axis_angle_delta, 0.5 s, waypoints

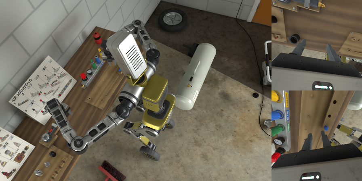R 365 -153 920, 1 0 -100, -88 -47 -1, 30. L 399 375 958, 0 0 -100, 0 -100 0, 70. Base. Camera -395 591 2234, 32 -40 -86, -88 -46 -12

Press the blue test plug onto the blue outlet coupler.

right position: -4.0 -1.1 -3.9; rotation: -0.15 0.21 0.97 1.2
left position: 0.0 0.0 0.0; rotation: 0.97 -0.22 0.10 0.1
base: 0.0 0.0 0.0
